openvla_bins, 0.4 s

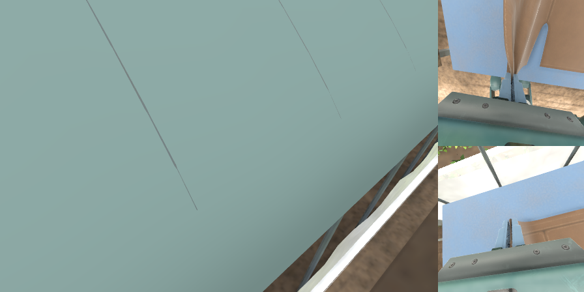R 527 -65 1513, 37 91 17, -80 41 -45, 7. L 283 -387 1705, -2 76 65, -81 37 -46, 4. Base. Camera 1065, 2 -75 -66

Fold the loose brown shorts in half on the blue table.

128 128 128 128 128 128 17 128 128 128 128 128 128 0 120 105 132
